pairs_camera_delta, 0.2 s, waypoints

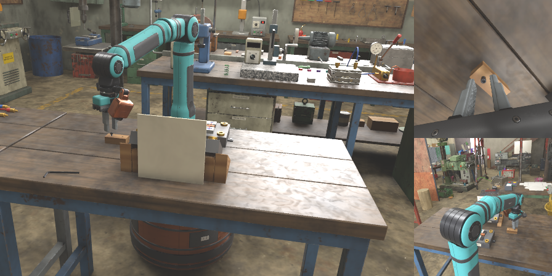R -350 -40 1331, -5 93 36, 64 -25 73, 24. Base. Camera 524, 5 -93 -36

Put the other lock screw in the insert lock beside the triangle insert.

position x=-1 y=+17 z=+7 rotation rx=+0.0 ry=-0.6 rz=-0.3 | base forward=+0 left=-1 turn_left=+0.0
